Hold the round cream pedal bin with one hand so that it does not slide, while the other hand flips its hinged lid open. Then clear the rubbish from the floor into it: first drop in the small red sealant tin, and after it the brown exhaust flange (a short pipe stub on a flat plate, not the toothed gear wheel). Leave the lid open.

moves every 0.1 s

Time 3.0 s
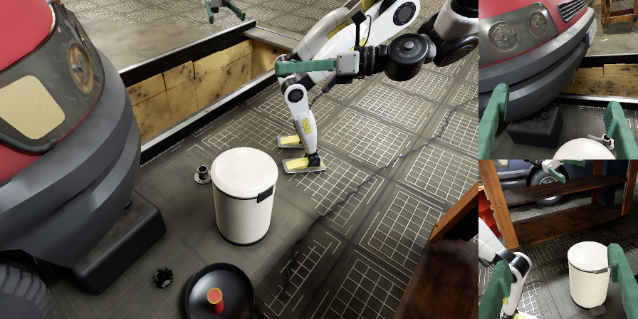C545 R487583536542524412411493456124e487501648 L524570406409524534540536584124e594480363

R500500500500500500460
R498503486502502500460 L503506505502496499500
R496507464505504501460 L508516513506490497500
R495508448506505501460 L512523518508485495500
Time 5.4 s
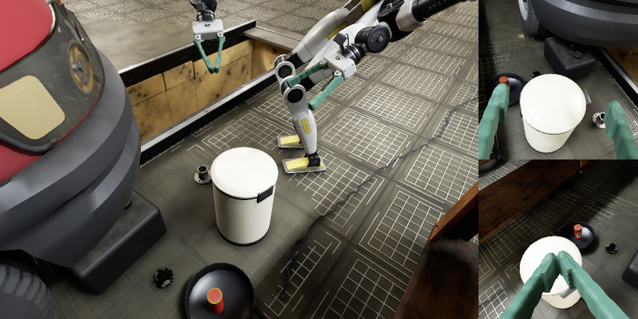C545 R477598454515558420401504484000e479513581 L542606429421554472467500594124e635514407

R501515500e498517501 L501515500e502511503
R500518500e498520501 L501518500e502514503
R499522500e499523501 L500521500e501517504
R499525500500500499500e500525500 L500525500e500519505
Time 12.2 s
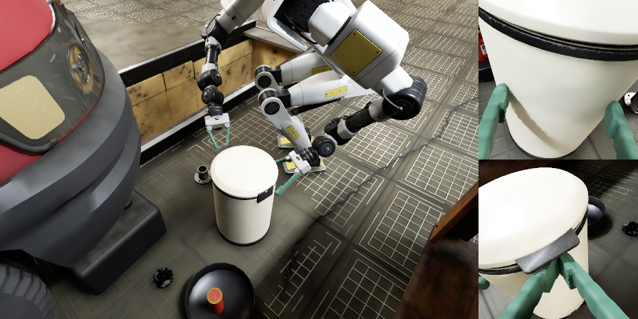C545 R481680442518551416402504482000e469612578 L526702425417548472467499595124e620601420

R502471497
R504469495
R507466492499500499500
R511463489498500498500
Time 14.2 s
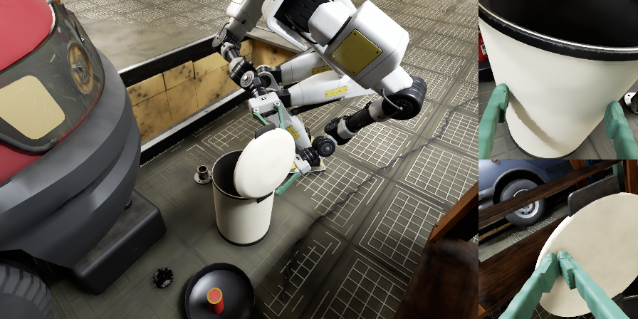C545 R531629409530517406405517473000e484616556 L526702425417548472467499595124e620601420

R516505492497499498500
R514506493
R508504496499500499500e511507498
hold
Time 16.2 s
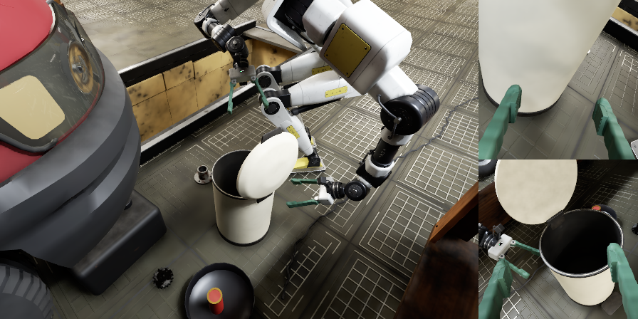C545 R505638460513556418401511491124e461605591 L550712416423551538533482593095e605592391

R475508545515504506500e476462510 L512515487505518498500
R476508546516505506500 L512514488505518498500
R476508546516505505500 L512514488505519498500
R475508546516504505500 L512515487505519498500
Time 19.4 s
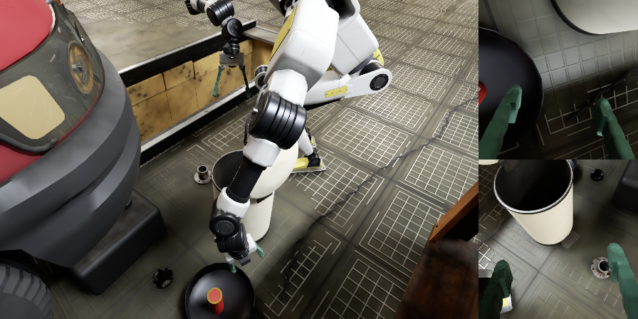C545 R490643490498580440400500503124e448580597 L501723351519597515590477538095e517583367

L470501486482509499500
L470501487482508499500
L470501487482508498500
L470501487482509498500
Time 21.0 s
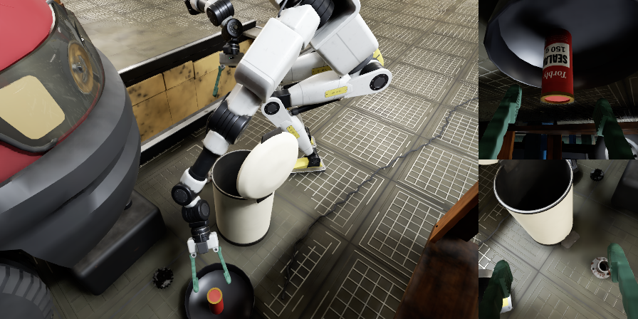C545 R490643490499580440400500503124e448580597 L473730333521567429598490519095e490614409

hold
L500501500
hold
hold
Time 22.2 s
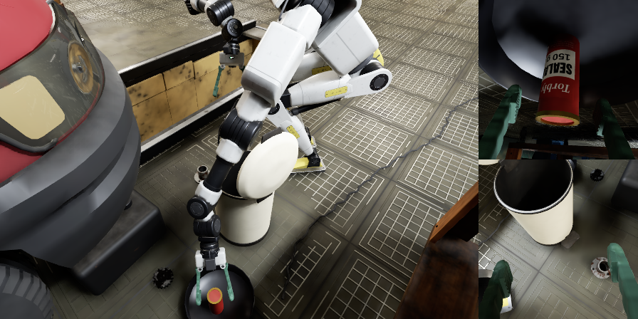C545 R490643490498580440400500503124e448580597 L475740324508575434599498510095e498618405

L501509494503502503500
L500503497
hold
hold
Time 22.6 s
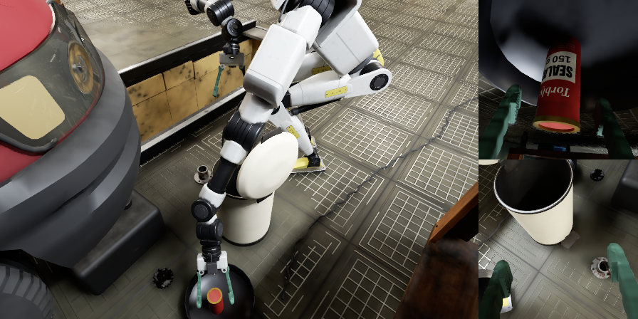C545 R490643490499580440400500503124e448580597 L475741323506576436600500509095e501621407

L500500500500500500460
L500500500500500500460e501502503
L500500500500500500460
L500500500500500500460
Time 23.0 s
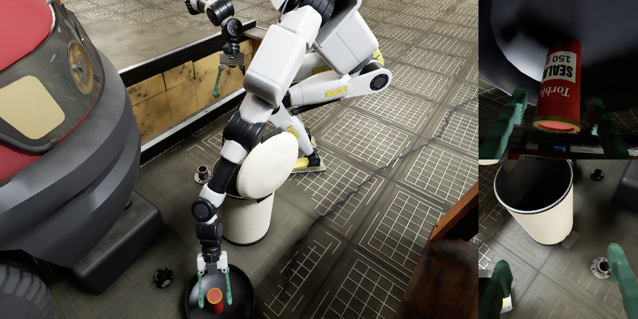C545 R490643490499580440400500503124e448580597 L475741323506576436600500509072e501622408

L500500500500500500460
L500500500500500500460
L500500500500500500460
L500500500500500500490
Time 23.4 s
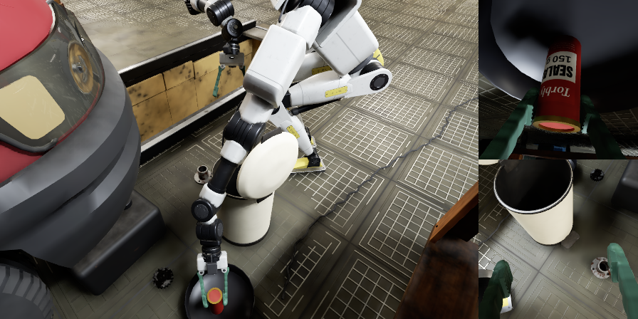C545 R490643490498580440400500503124e448580597 L475741323506576436600500509047e501622408

L500500500500500500490
L500500500500500500490
hold
hold
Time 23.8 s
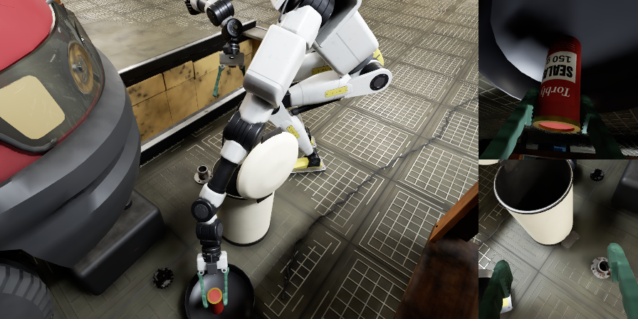C545 R490643490498580440400500503124e448580597 L475741323506576436600500509047e501622408

hold
hold
L497489508495498497500
L493478516491495494500
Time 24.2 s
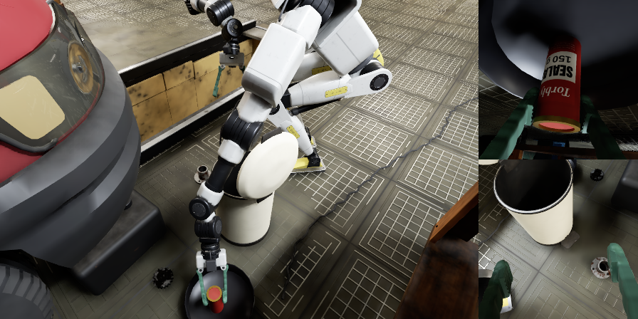C545 R490643490498580440400500503124e448580597 L474739325508573432599498510047e499620406

L491473518492495495500
L494476515495496497500
L495478512497497499500
L494479513
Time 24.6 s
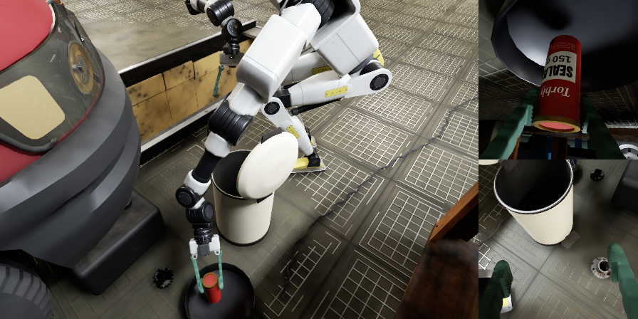C545 R490643490498580440400500503124e448580597 L472729331514568428599496516047e491610402

L494476512500499502500
L495475513501500503500e499466469
L496474514503500504500e507467466
L495472514505501506500e515464462
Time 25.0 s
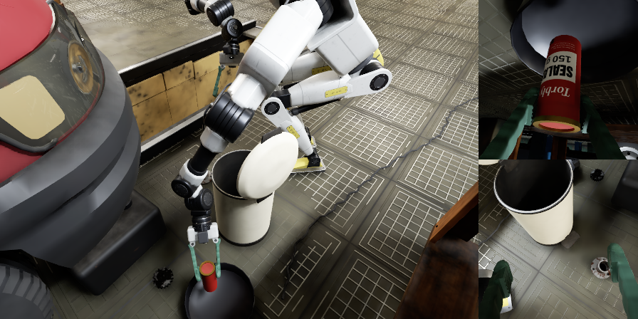C545 R490643490499580440400501503124e448580597 L470719337511571430599501516047e490597390

L494469514507502508500e519462461
L494467515508502509500
L493464518510503510500
L493460521511503511500
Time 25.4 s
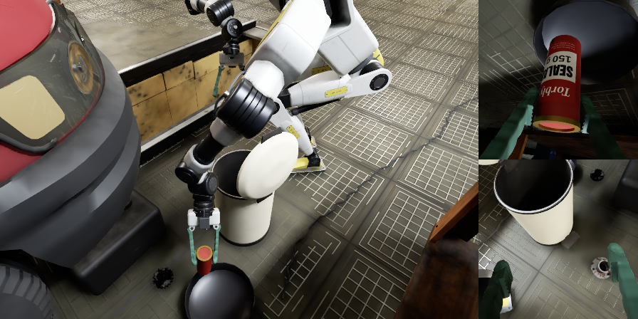C545 R490643490499580440400501503124e448580597 L467704345497580439598512512047e500579373

L493457525513502511500
L493457529514501511500
L494458533516500509500
L494459536517499507500
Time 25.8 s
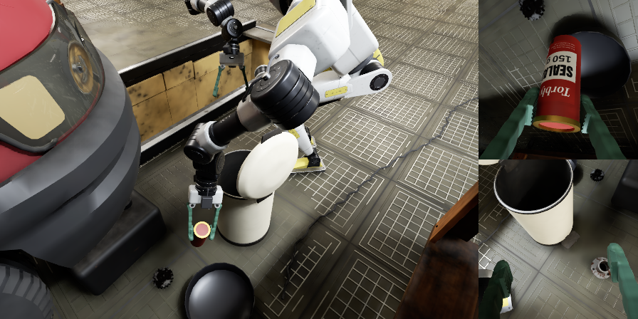C545 R490643490499580440400501503124e448580597 L465686358485589458596523515047e518563362

L494460537518499506500
L494461539518498506500
L495462539518498505500
L495462540518498505500
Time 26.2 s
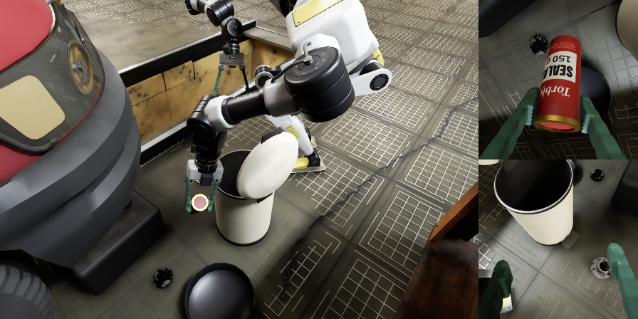C545 R490643490499580440400501503124e448580597 L463670374479596481594526524047e533556358

L499463541518499504500
L505464541517500502500
L515470540515503499500
L527477539513505496500
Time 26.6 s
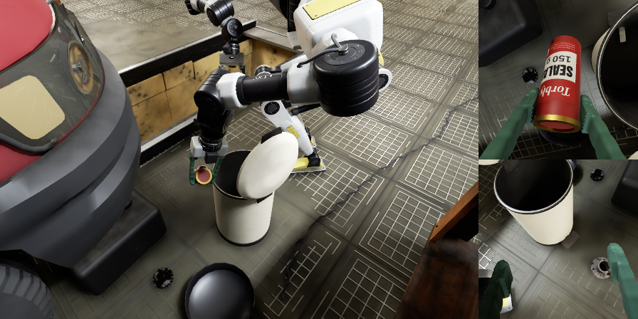C545 R490643490499580440400501503124e448580597 L468656391477597503594521527047e543552357

L536485537510508493500
L542492533507509491500
L543505530503509489500
L540518528500508489500
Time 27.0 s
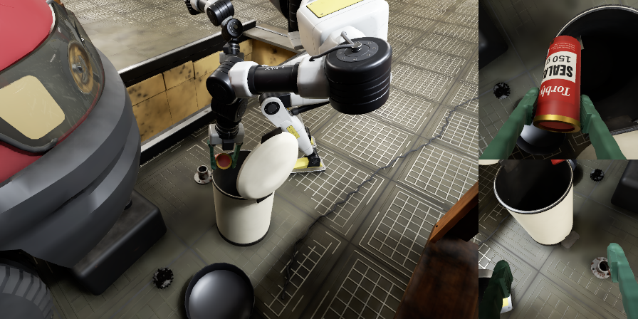C545 R490643490498580440400500503124e448580597 L485655404491599511598507516047e548551357

L532533523496505489500
L522542518493502491500e450514503
L515545513492501494500
L509544509493501496500
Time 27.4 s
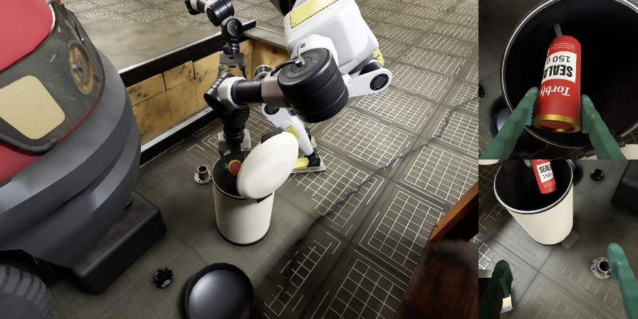C545 R490643490499580440400500503124e448580597 L494673411503600501599497513047e530556358

L509542508495501497500
L506538506497500498500
L506537505
L505537505500500500500e483517509
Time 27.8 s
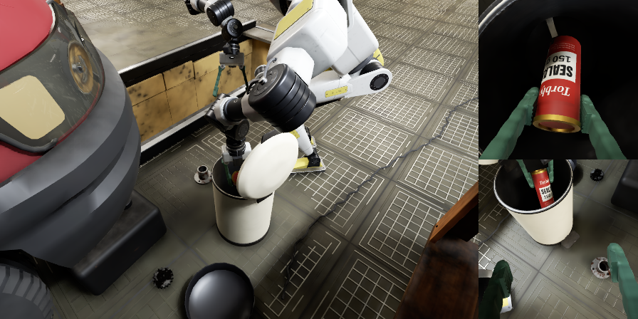C545 R490643490498580440400500503124e448580597 L497690413506600496599495513047e517566362

L504537505
L502534504
L503522502
L501508501
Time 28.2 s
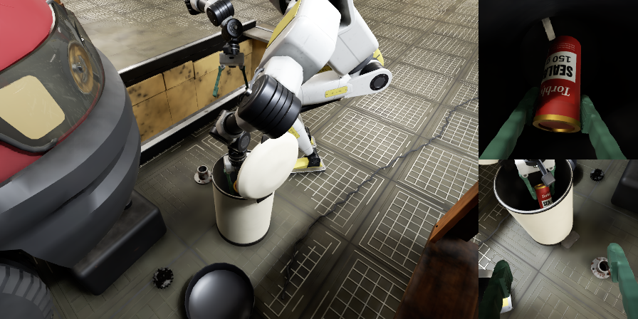C545 R490643490498580440400500503124e448580597 L498702415505600496599495513047e512573366

hold
hold
L500499500500500500533
hold
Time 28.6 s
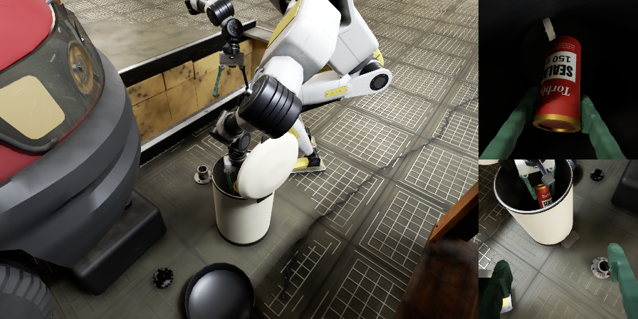C545 R490643490499580440400500503124e448580597 L498702415505600496599495513051e512573366

hold
L501500500
hold
hold
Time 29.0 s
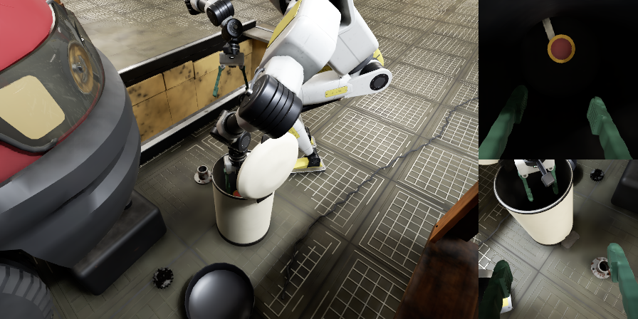C545 R490643490499580440400500503124e448580597 L498702415505600496599495513080e512573366

hold
hold
hold
hold
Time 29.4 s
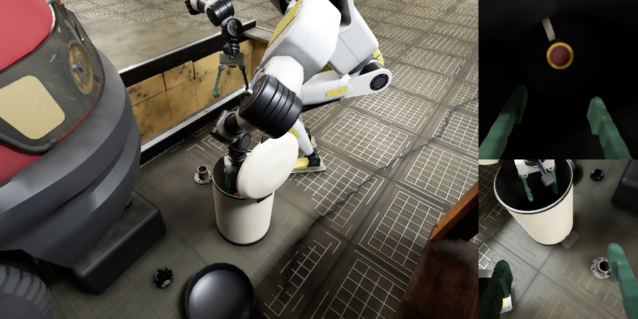C545 R490643490499580440400500503124e448580597 L498702415505600496599495513080e512573366

hold
R494506519501505500500 L497477498500500500512
R487512539501511500500e502504536 L495454495
R484513548500514500500e505507547 L493443492502500501500
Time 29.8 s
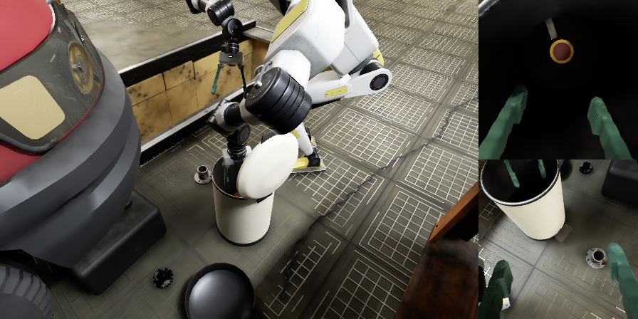C545 R486646500492580441401500513124e449581604 L496690414505600497599496512085e515568363

R484514548500514500500e509509549 L491445491504500502500
R484514547501513500500e513510550 L487448491507499504500
R484514548501513500500e517509552 L484451495510496505500
R484514547501514500500e521511555 L479463505511491506500
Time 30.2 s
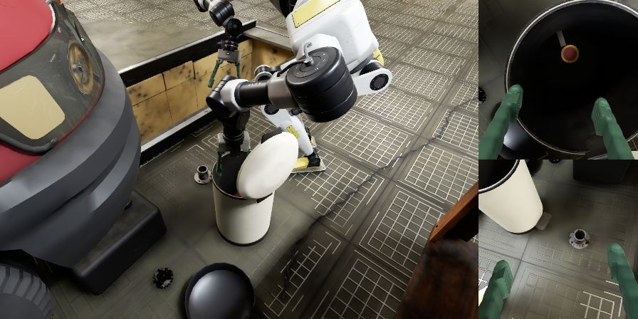C545 R480652521481581444406501533124e454585626 L491669411498600509599501516092e533556358

R483515547501514500500e527511557 L475479517510487506500
R483514547501513500500e533509559 L475496530507484504500
R484514548501513500500e541509560 L477507539504482502500
R484514548500514500500e548506559 L478514543502481501500
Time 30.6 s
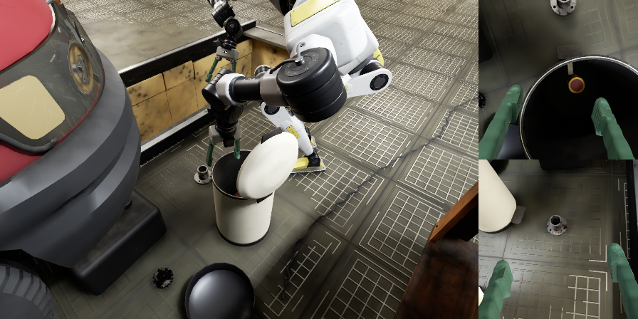C545 R473658541471582450414501551124e469589651 L481668424490598516592503540092e529556358

R484514548500514500500 L479516543501480500500
R484513548500514500500 L479516543501480500500
R484513547500513501500 L480517543501481501500e443520526
R484513547500513501500 L481521541501481502500
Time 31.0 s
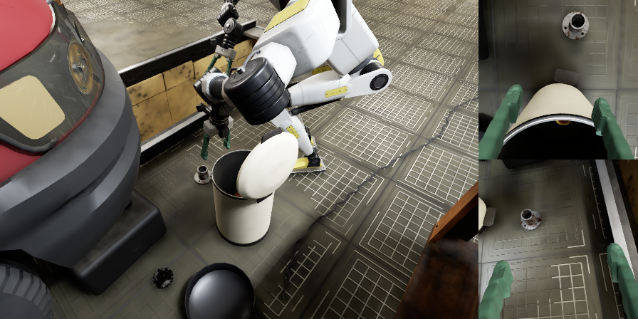C545 R467664561462582457426500567124e490588672 L472675443485598513577503564092e505564367

R485512545500513500500 L483525540502481502500
R490507528500508500500 L486531538503481503500
R496502510500503501500 L488536536503481505500
L491541533503482507500e485541528
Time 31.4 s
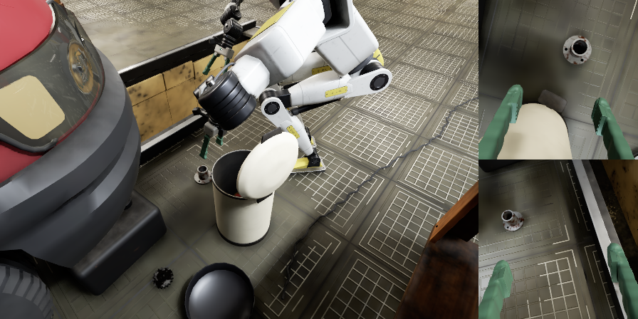C545 R464666571458582461433500574124e502585680 L467689459477597512556503583092e490578380

L494544532503482508500e493543525
L495546530504483508500e501545525
L495547529504483508500e505545526
L495547528504483508500e505543529
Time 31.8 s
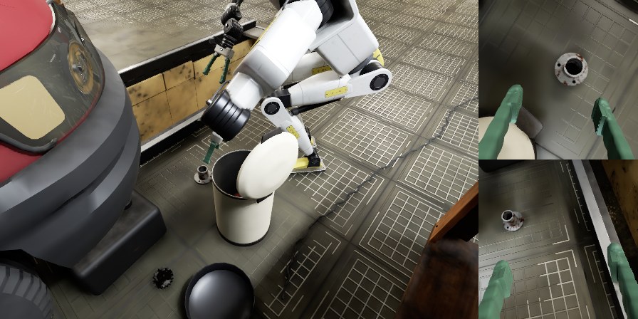C545 R464666571457582461433500574124e502585680 L464709472465593509532503595092e487597392

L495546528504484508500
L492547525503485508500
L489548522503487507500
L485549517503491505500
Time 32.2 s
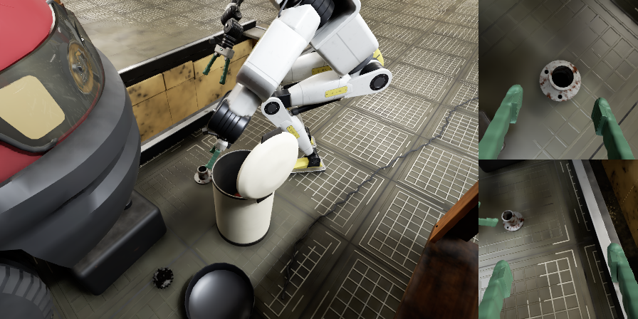C545 R464666571457582461433500574124e502585680 L461730483455589505511501599092e489614409

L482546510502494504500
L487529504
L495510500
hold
